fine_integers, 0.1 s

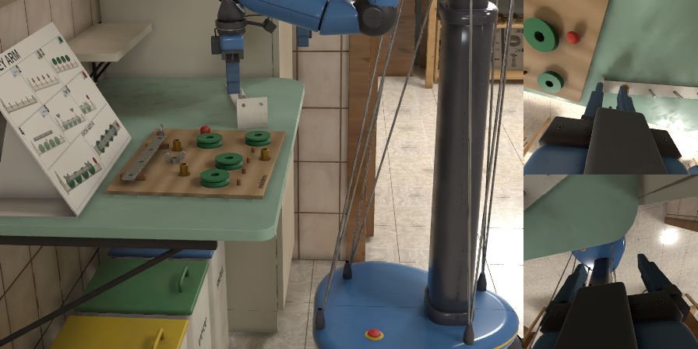R 271 -177 130, 0 0 -100, -4 -100 0, 94. L 418 174 96, 0 -1 -100, 15 -99 1, 28. Base. Camera 176 1997 597, 9 -93 -36, -100 -9 -2
27092,-17737,13044,-31394,614,40,9400,41841,17360,9565,31261,2345,-10,2796,0,0,0

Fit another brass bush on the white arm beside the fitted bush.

27151,-17677,13046,-31403,615,49,9400,44833,22771,9639,31431,571,-21,3096,5,-1,-1
